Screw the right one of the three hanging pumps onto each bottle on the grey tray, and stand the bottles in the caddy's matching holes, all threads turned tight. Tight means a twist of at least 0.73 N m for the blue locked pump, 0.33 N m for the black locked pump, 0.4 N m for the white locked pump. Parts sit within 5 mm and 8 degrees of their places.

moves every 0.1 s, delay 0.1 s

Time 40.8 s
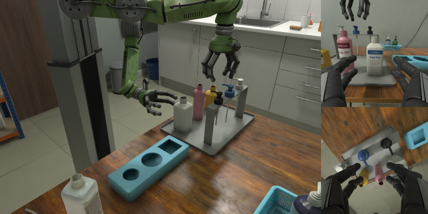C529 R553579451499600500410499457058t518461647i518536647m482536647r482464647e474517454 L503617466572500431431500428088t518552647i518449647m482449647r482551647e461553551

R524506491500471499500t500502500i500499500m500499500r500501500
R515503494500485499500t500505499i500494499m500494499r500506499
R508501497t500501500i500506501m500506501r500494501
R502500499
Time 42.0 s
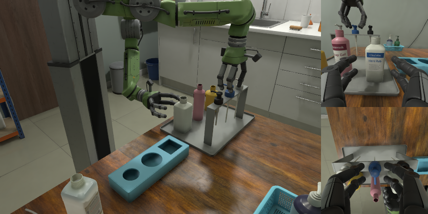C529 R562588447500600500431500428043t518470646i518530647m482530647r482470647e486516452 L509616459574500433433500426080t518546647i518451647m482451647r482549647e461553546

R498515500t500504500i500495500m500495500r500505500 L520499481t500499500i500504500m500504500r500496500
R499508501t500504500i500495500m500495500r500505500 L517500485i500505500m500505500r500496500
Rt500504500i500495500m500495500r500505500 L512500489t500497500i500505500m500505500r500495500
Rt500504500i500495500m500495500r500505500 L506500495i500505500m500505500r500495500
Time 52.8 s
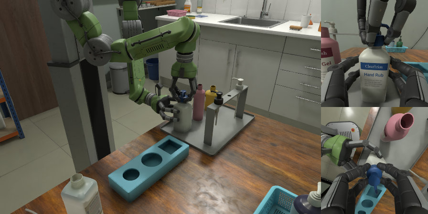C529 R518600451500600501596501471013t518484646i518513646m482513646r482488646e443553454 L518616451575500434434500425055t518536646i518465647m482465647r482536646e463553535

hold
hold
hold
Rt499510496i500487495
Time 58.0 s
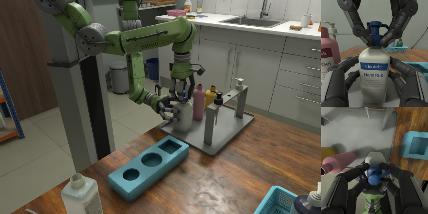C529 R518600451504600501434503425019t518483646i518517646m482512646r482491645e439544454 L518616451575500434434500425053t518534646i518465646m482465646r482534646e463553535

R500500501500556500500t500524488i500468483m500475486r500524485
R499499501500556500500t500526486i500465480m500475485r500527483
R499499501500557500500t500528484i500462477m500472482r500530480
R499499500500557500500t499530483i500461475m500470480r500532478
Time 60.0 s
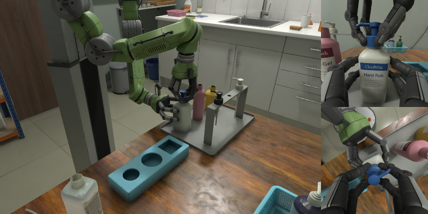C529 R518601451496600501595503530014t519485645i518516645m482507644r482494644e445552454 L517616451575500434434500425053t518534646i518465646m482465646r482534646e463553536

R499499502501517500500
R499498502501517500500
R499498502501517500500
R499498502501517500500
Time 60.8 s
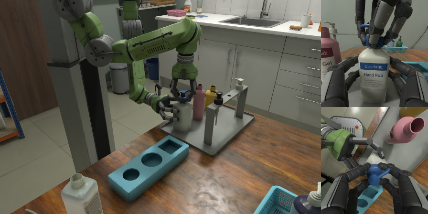C529 R518601451497600502598503481014t519485645i518516645m482507644r482495644e444553454 L518616451575500433433500425053t518534646i518465646m482465646r482534646e463553536

R499498503501514500500
R499498503501510500500t499530482i501460473m501472482r501527481
R499498502501507500500i501460473m501472482r501527481
R500498502501507500500i501460473m501472482r501527482
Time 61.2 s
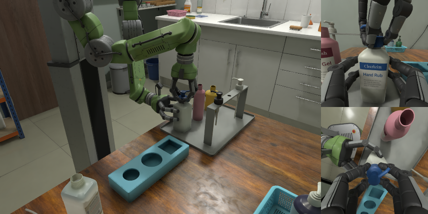C529 R518601451498600503594503466015t519485645i518516645m482507644r482496644e444554454 L517616451574500433433500426053t518534646i518465647m482465647r482534646e463553536

R500498502501508500500i501460473m501472482r501527482
R499498503501508500500i501460473m501472482r501526482
R499497502501508500500i501460473m501472482r501526482
R500497502501508500500i501460473m501472482r501526482
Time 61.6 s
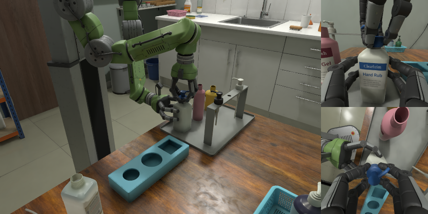C529 R518601451498600503591503459015t519485645i518516645m482507644r482496644e444554454 L517616451574500432432500426053t518533646i518464647m482465647r482534645e463553536

R500498502501508499500i501460473m501472482r501526482 Lt500470490i500548478m500548478r500456483
R500498503501508499500i501460473m501472483r501526483
R499497502501508500500i501460473m501472483r501526483
R500497502501508500500i501460473m502472483r502525483
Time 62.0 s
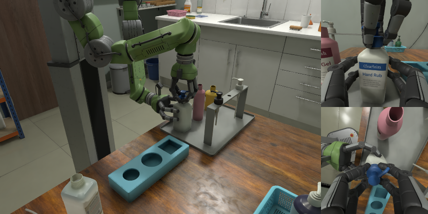C529 R518601451498600503588503453015t518484646i518516645m482507644r482496644e444554454 L517616451573500432432500427053t519533645i518464647m482464647r482533645e463553537

Ri501460473m502472482r502525483
R500498502501505499500i501460473m502472482r502525483
Ri501460473m502472483r502525484
Ri501460473m502472483r502525484
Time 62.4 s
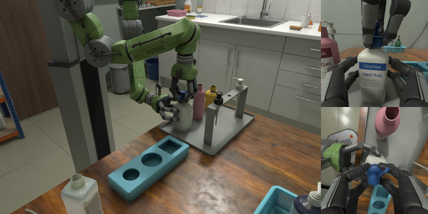C529 R518601451498600503586503449015t518484646i518516645m482508644r482496644e444554454 L517616451573500432432500427053t519533645i518464647m482464647r482533645e463553537

R500497502501504500500i501460473m502472483r502525484
R500497502501510500500i501460473m502472483r502524484
R500497503501516499500i501460473m502472483r502524484
R499497503501520499500i501460473m502472483r502524484
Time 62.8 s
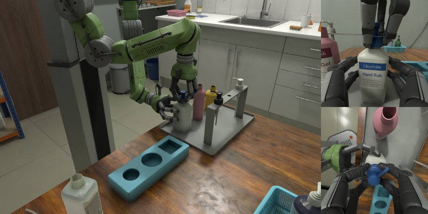C529 R518601451498600503583503444015t518484646i518516645m482508644r482497644e444554454 L517616451573500432432500427053t519533645i518464647m482464647r482533645e463553537

R499497503501520499500i501460473m502472483r502524485
R500497502501514500500i501460473m500467477r502523485
R499500500500495500500t500531483i502461475r500528478 L499500500500500500500
Rt501532482i502461474r500527479
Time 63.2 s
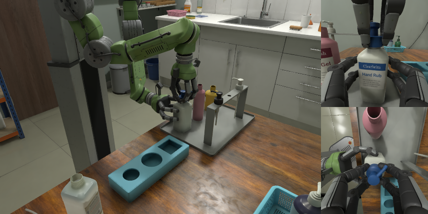C529 R518601451499600503573503432017t517482646i518516645m482508644r482498643e443555454 L517616451573500431431499427053t519533645i518464647m482464647r482533645e463553537

Ri502460474m500468477r500529477
Ri502460474m501469479
Ri502460474
R499499501500501500500t500518492i501475488m500481490r500518489
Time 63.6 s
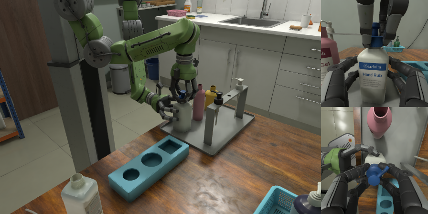C529 R518601451499600503578503437017t518483645i518516645m482507644r482497643e443554454 L517616451572500430430499428053t519533645i518464647m482464647r482533645e463553537

Rt500502499i500497499m500498499r500502499 Lt500471491i500549477r500457484
Rt500499500i500501500m500501500r500499500
Rt500499500m500501500r500499500
Rt500499500i500501500m500501500r500498500 Lm500549476
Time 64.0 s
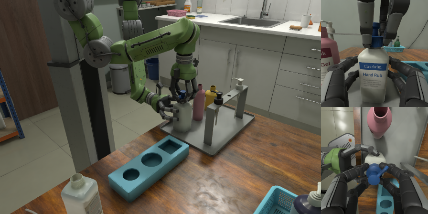C529 R518601451499600503578503437022t518481646i518519646m482509645r482496644e443554454 L517616451572500431431499428053t519533646i518464647m482465647r482534646e463553537

R500499501500500500500t500499500i500501500m500501500r500497500
Rt500494500i500506500m500510501r500486501 Lm500548478
Rt500492500i500508500m500512501r500478502
R499499502i500506501m500511502r500475503
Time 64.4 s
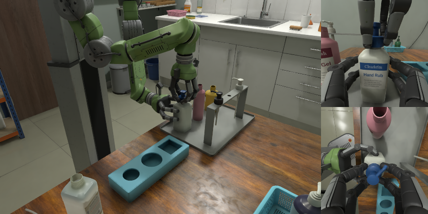C529 R518601450499600503577503437030t518476646i518522646m482515645r482490644e443554454 L518616451573500431431500427053t519534646i518465646m482465646r482534646e463553537

Rt500499501i500501501m500507501r500482502
Rt500503500r500496501 L499499501
Rr500503500
Rt500502500m500501500r500505500 Lt500468490r500455482
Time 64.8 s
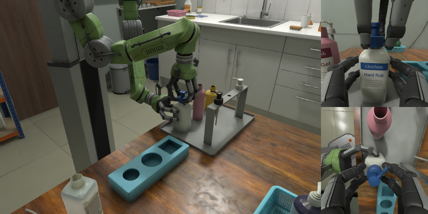C529 R518601451499600503577503437035t518474646i518525647m482524646r482471646e443554454 L517616451573500431431500427053t519535646i518466646m482466646r482535646e463553537

R499500500500490500500t500504500i500495500m500495500 Lt500482496i500528491m500528491r500473493
R500499501500469500500i500495500m500495500r500504500 L499499500500499500500t500498500i500503500m500503500r500497500
R500499502500452500500t500504500i500495500r500504500 Lt500501500i500499500m500499500r500501500
R500498502500446500500t500504500i500495500m500495500r500504500 L499499501500500500500t500501500i500499500m500499500r500501500
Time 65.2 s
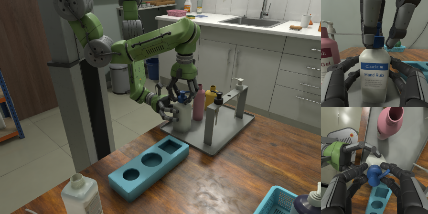C529 R518601451498600502592503462026t518478646i518521647m482520646r482476646e444554454 L517616451573500432432500427056t519536647i518465646m482465646r482536647e463553537

R499499501500456500500t500504500i500495500m500495500r500504500 Lt500501500i500499500m500499500r500501500
R499499501500476500500t500504500i500495500m500495500r500504500 Lt500502500i500498500m500498500r500501500
Rt500504500i500495500m500501500r500504500 Lt500507500i500492500m500492500r500507500
Rt500504501i500494500m500502500r500504501 Lt500512500i500488500m500487500r500512500
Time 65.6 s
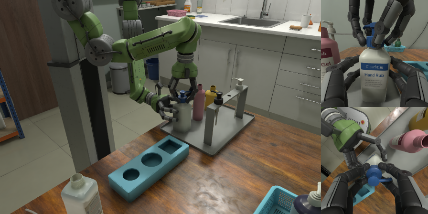C529 R518601451497600501599503511017t518483646i518516647m482515647r482481646e444553454 L517616451573500432432500427061t519539647i518462646m482462646r482538647e463553537

Rt500499500i500499499r500504500 Lt500509500m500490500r500510500
Ri500500499r500505500
Rt500504499i500494498m500496499r500503499
Rt500509498i500488496m500490497r500508497
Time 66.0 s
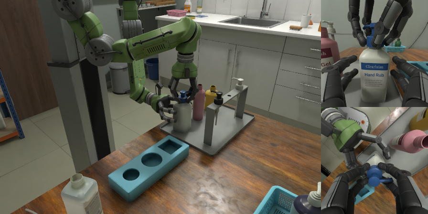C529 R518601451497600501599503511017t518483647i518516647m482518647r482484647e444553454 L517616451573500432432500427081t519549647i518452646m482452646r482549647e463553537

Rt500512496i500483493m500485494r500513494
R499497501t500507497i500487495m500489496r500510496 L498500502
R499489500 L491499508
R499480499t500507497r500510496 L483499516
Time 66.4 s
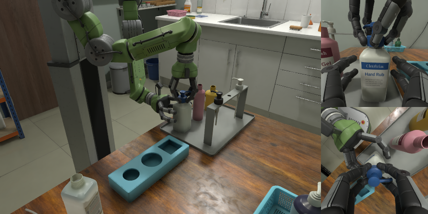C529 R518600451497600501599503511010t519486646i518513646m482515646r482485646e444553454 L517616452573500432432500427082t519549647i518451646m482451646r482549647e463553537

R498472496t500508497i500486495m500489496r500511496 L475499524
R495470490t500509496i500485494m500487495r500513495 L472499529
R492477478t500510496i500484494 L479497532
R489487467m500487495r500514494 L492495533
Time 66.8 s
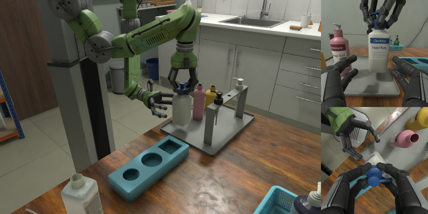C529 R516589446497600501599502511009t519487646i518512646m482515646r482485646e445549453 L506616464573501432432500427082t519549647i518451646m482451646r482549647e461552550

R487494461 L508494533
R485497458499499500500i500484493 L520492532
R483499454 L526491532499500499500
R483499452499499500500 L526491531
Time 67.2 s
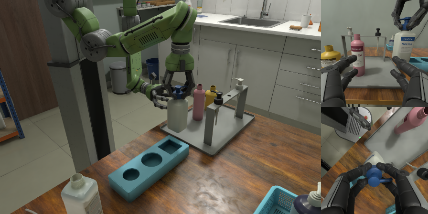C529 R511587431497600502599502512009t519487646i518512647m482515646r482485646e443548452 L512613476573501432432500427082t519549647i518451646m482451646r482549647e460550561

R484499456 L520493524
R486499463 L514495517
R490500473 L509497510
R494502482 L505498506
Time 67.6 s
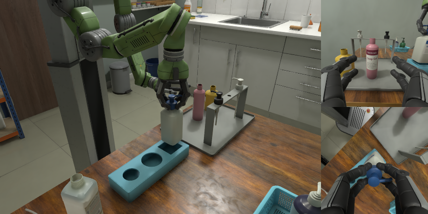C529 R505587414498600502599502512008t519487646i518512647m482515646r482485646e443547450 L520611485573500432432500427082t519549647i518451646m482451646r482549647e451549566

R496502489 L502499503
R498501494 L500499502500500500500
hold
R499499500
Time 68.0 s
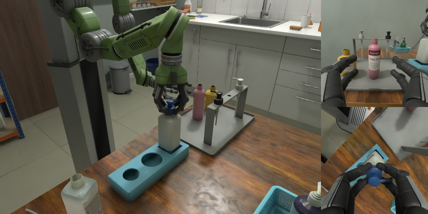C529 R504589409497600501599503512008t519488646i518512647m482515646r482485646e443548448 L521611486573500431431500427082t519549647i518451646m482451646r482549647e450548566

L499500500
hold
hold
hold
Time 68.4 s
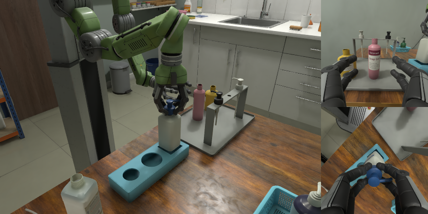C529 R504589409497600501599503512008t519488646i518512647m482515646r482485646e443548448 L521611486573500432432500427082t519549647i518451646m482451646r482549647e450549566

hold
R499500502
R500503503500501500500
R500504502
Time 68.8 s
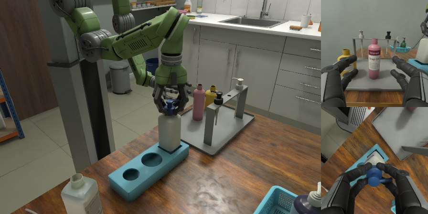C529 R504589409497600501599503512008t519488646i518512647m482515646r482485646e443548448 L521611486573500432432500427082t519549647i518451646m482451646r482549647e450549566

R499504501500501500500
R499504501
R499505501
R500504501
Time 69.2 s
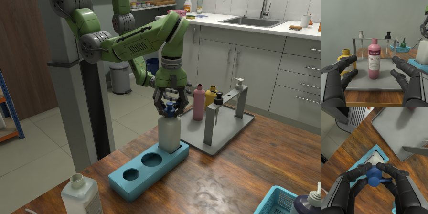C529 R504592410497600501599503511008t519488646i518512647m482515646r482485646e443549449 L521611486573500432432500427082t519549647i518451646m482451646r482549647e450549566

R499504500
R499505500
R499505501
R499504501
